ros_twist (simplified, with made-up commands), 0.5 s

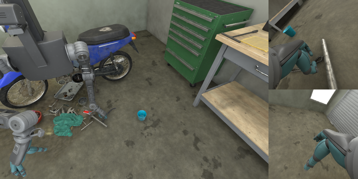R 633 -68 683, 0 10 -100, 67 -74 -7, 96, tips 15 -12 123, 21 106 124, 4 106 125, -13 107 122. L 70 262 32, -3 -4 -100, -60 -80 5, 13, tips 17 -27 106, 17 -67 108, 6 -44 74, -10 -40 66. Base. Camera 986 303 1370, -66 24 -72, 35 94 0

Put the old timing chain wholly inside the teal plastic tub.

right_twist: {linear: {x: 0.000, y: 0.000, z: 0.000}, angular: {x: 0.00, y: 0.00, z: 0.00}}
right_gripper: {position: 0.096}
right_thumb: {thumb_x: 0.000, thumb_y: 0.000, thumb_z: 0.000}
right_index: {index_x: 0.000, index_y: 0.000, index_z: 0.000}
right_middle: {middle_x: 0.000, middle_y: 0.000, middle_z: 0.000}
right_ring: {ring_x: 0.000, ring_y: 0.000, ring_z: 0.000}
left_twist: {linear: {x: -0.002, y: 0.011, z: -0.055}, angular: {x: -0.12, y: 0.08, z: 0.03}}
left_gripper: {position: 0.013}
left_thumb: {thumb_x: 0.000, thumb_y: 0.000, thumb_z: 0.000}
left_index: {index_x: 0.000, index_y: 0.000, index_z: 0.000}
left_middle: {middle_x: 0.000, middle_y: 0.000, middle_z: 0.000}
left_ring: {ring_x: 0.000, ring_y: 0.000, ring_z: 0.000}
cmd_vel: {linear: {x: 0.000, y: 0.000}, angular: {z: 0.000}}
